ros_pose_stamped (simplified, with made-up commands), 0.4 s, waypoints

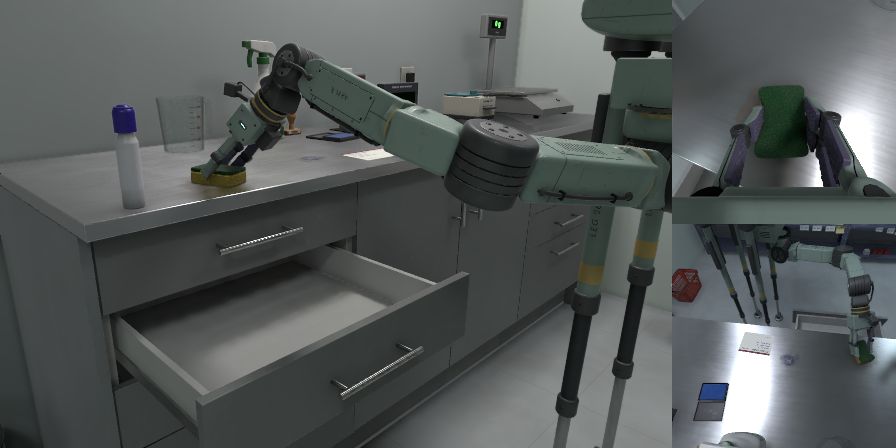R 703 -570 882, 31 -64 -71, -90 -44 0, 50. Camera 1125 317 1076, -59 -75 -30, -79 62 0
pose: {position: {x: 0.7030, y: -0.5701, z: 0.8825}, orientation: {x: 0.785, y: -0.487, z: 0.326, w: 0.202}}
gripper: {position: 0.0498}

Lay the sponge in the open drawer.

pose: {position: {x: 0.6569, y: -0.5928, z: 0.8819}, orientation: {x: 0.785, y: -0.487, z: 0.325, w: 0.203}}
gripper: {position: 0.0484}
